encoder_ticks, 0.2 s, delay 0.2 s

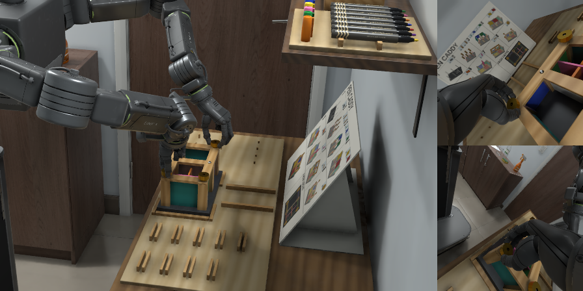R joints 96 41 -116 102 125 -47 -67, 443 -88 119, 0 -3 -100, -28 96 -3, 18, tips 11 24 104, 20 55 105, 6 55 104, -8 34 53, -18 33 48. L joints 97 36 -118 109 48 -51 78, 533 91 118, -1 1 -100, -96 27 1, 18, tips 14 -24 104, 19 -55 105, 5 -55 104, -8 -34 53, -17 -33 48. Torso joints 790. Base. Camera 726 -1442 868, -11 89 -44, 99 14 4
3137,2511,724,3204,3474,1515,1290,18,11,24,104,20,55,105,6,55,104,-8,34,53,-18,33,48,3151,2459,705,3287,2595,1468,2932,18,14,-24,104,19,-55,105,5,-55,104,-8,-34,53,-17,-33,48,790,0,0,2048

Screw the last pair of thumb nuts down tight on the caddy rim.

3336,2475,456,3360,3217,1882,1914,3,15,40,99,19,47,103,5,48,102,-8,34,51,-17,33,45,3231,2466,590,3209,2936,1780,2343,3,14,-40,99,18,-48,103,5,-48,101,-8,-34,50,-17,-33,45,789,0,0,2048
